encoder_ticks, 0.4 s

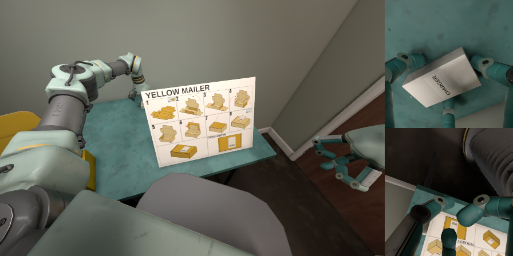R joints 98 67 -75 130 -111 120 85, 351 -279 175, 2 14 -99, -50 86 11, 9, tips 0 0 147, 16 10 109, -16 10 108. L joints 94 43 -113 48 -102 90 94, 610 468 16, 3 1 -100, -46 89 0, 69, tips 0 41 147, 38 -22 146, -36 -21 147. Torso joints 312. Base. Head 17 49. Camera 100 23 504, 63 19 -75, 30 -96 0
3168,2814,1197,3528,782,3414,3012,9,0,0,147,16,10,109,-16,10,108,3121,2542,767,2598,888,3075,3114,69,0,41,147,38,-22,146,-36,-21,147,312,0,0,2048,2243,2603

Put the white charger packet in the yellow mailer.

3168,2814,1197,3528,782,3414,3013,10,0,0,147,15,10,109,-16,9,108,3121,2543,767,2599,887,3074,3115,55,0,33,147,33,-19,146,-29,-18,147,312,0,0,2048,2244,2603
